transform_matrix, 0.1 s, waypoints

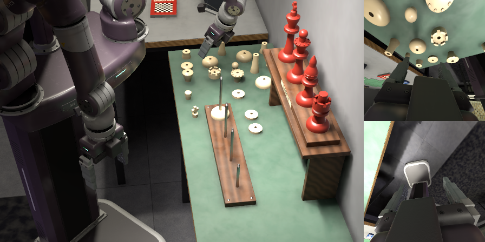R 315 -151 202, 0 0 -100, 0 -100 0, 94. L 92 541 88, -42 -2 -91, 4 -100 1, 76. Base. Camera 1049 -726 1163, -49 57 -66, 77 64 -2
right matrix: 1.000 0.000 -0.002 0.315 0.000 -1.000 0.000 -0.151 -0.002 0.000 -1.000 0.202; gripper: 0.094
left matrix: 0.908 0.040 -0.416 0.092 0.034 -0.999 -0.022 0.541 -0.417 0.006 -0.909 0.088; gripper: 0.076
base: 0.000 0.000 0.000

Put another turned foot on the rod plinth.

right matrix: 1.000 0.000 -0.001 0.315 0.000 -1.000 0.000 -0.151 -0.001 0.000 -1.000 0.202
left matrix: 0.907 -0.042 -0.418 0.076 -0.037 -0.999 0.019 0.572 -0.419 -0.001 -0.908 0.061
base: 0.000 0.000 -0.001
